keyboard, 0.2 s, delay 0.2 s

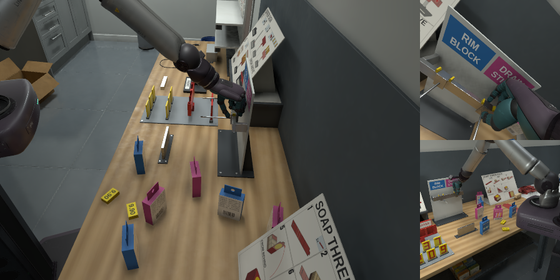R 95 482 724, 18 98 0, 98 -18 -1, 13, tips 16 27 124, 16 66 125, 7 44 65, -10 42 58, -22 41 52. Camera 702, 2 63 77, 100 -4 0

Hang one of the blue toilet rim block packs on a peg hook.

> a1 r23 s3 e1 z7 thumb 0 -6 0 index 0 8 0 middle 1 0 1 ring 0 2 3 little -1 0 2
